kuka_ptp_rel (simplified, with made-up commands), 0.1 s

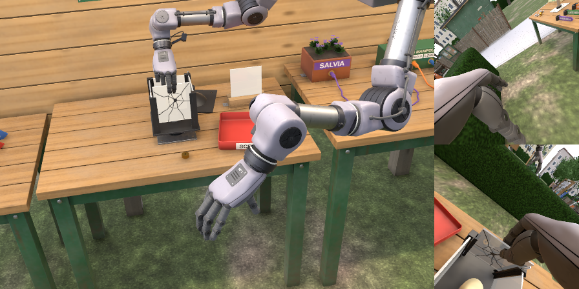R joints 21 26 72 61 -91 -85, 487 -374 231, 1 0 -100, 19 98 0, 0, tips 14 40 124, 21 53 126, 5 53 126, -12 42 56, -28 40 51. L joints 23 23 87 24 -73 -1, 592 425 346, 0 0 -100, -100 0 0, 96, tips 15 12 123, 26 -105 124, 5 -106 125, -16 -106 122, -40 -102 103. Torso joints 683. Base. Camera 846 1102 1026, -27 -78 -57, -93 36 -4

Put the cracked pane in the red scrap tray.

R: PTP_REL {A1 -0.30, A2 1.31, A3 3.52, A4 1.53, A5 -1.55, A6 2.89}
